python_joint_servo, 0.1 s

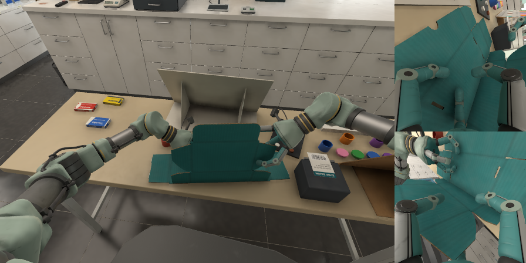R joints 81 33 -97 73 -66 79 -84, 522 -72 122, -27 70 -66, -18 -71 -68, 65, tips 0 -42 144, 35 21 144, -33 19 143. L joints 46 35 -55 76 -95 70 -86, 548 91 23, 7 -81 -58, 10 -57 81, 45, tips 0 30 133, 26 -15 133, -26 -18 133. Torso joints 424. Base. Camera 102 18 611, 68 16 -71, 23 -97 0
right.servo_j([1.420, 0.573, -1.693, 1.267, -1.148, 1.373, -1.471])
right.gripper.move(0.065)
right.move_thumb(0.000, -0.042, 0.144)
right.move_index(0.035, 0.021, 0.144)
right.move_middle(-0.033, 0.019, 0.143)
left.servo_j([0.806, 0.604, -0.960, 1.322, -1.650, 1.215, -1.503])
left.gripper.move(0.045)
left.move_thumb(0.000, 0.030, 0.133)
left.move_index(0.026, -0.015, 0.133)
left.move_middle(-0.026, -0.018, 0.133)
torso.move(0.424)
base.move(0.000, 0.000, 0.000)

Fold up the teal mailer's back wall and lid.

right.servo_j([1.443, 0.538, -1.726, 1.219, -1.167, 1.376, -1.360])
right.gripper.move(0.063)
right.move_index(0.035, 0.020, 0.143)
right.move_middle(-0.030, 0.019, 0.143)
left.servo_j([0.801, 0.591, -0.962, 1.281, -1.632, 1.234, -1.537])
left.gripper.move(0.053)
left.move_thumb(0.000, 0.031, 0.133)
left.move_index(0.031, -0.027, 0.136)
left.move_middle(-0.027, -0.019, 0.134)
